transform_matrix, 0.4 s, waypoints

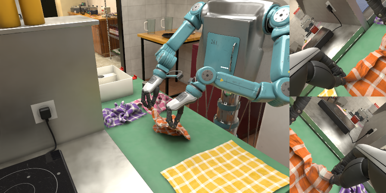R 532 -15 117, 8 1 -100, 99 14 8, 0, tips 15 37 125, 21 50 126, 5 50 126. L 535 166 119, 8 -1 -100, -99 14 -8, 0, tips 15 -41 125, 23 -52 126, 4 -50 125. Base. Camera 1001 750 601, -45 -78 -44, -86 51 -3
right matrix: -0.137 0.987 0.082 0.532 0.991 0.137 0.007 -0.015 -0.004 0.082 -0.997 0.117; gripper: 0.000; thumb: 0.015 0.037 0.125; index: 0.021 0.050 0.126; middle: 0.005 0.050 0.126
left matrix: -0.139 -0.987 0.079 0.535 -0.990 0.139 -0.011 0.166 0.000 -0.080 -0.997 0.119; gripper: 0.000; thumb: 0.015 -0.041 0.125; index: 0.023 -0.052 0.126; middle: 0.004 -0.050 0.125
base: 0.000 0.000 0.000

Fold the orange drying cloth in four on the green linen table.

right matrix: -0.138 0.987 0.085 0.537 0.990 0.138 0.007 -0.015 -0.005 0.085 -0.996 0.131; thumb: 0.017 0.059 0.117; index: 0.020 0.035 0.120; middle: 0.005 0.043 0.123
left matrix: -0.139 -0.987 0.082 0.535 -0.990 0.138 -0.013 0.171 0.002 -0.083 -0.997 0.133; thumb: 0.017 -0.063 0.116; index: 0.020 -0.037 0.120; middle: 0.005 -0.045 0.122
